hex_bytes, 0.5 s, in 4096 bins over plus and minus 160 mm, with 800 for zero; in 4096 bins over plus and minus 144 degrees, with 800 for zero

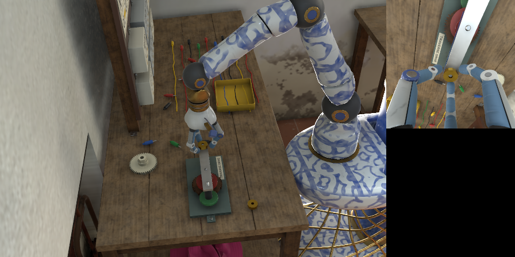R -47 925 952, 0 100 0, -99 0 13, 38, tips 0 -27 147, 23 14 146, -23 14 146. Base. Camera 1037, -6 67 74, 100 8 0

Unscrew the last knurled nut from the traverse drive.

8037FE8008017FFB87BBF800800800800800800800800800800800800
